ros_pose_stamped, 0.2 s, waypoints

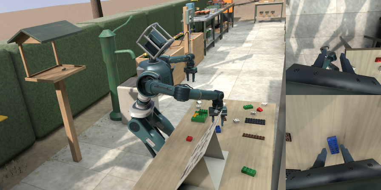R 488 -198 48, 1 0 -100, -99 -15 -1, 45. L 232 426 133, -1 0 -100, 91 -42 -1, 45. Base. Camera 538 -1749 917, -31 87 -38, 95 29 -10
right_pose: {position: {x: 0.4879, y: -0.1985, z: 0.0481}, orientation: {x: -0.758, y: 0.652, z: -0.002, w: 0.005}}
right_gripper: {position: 0.0446}
left_pose: {position: {x: 0.2325, y: 0.4260, z: 0.1332}, orientation: {x: -0.841, y: -0.540, z: 0.006, w: 0.002}}
left_gripper: {position: 0.0448}
base: {forward: 0.0000, left: 0.0000, turn_left: 0.000}

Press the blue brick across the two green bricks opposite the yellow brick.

right_pose: {position: {x: 0.4879, y: -0.1985, z: 0.0280}, orientation: {x: -0.760, y: 0.650, z: -0.002, w: 0.005}}
left_pose: {position: {x: 0.2323, y: 0.4258, z: 0.1327}, orientation: {x: -0.841, y: -0.540, z: 0.006, w: 0.002}}
base: {forward: 0.0000, left: 0.0001, turn_left: 0.000}
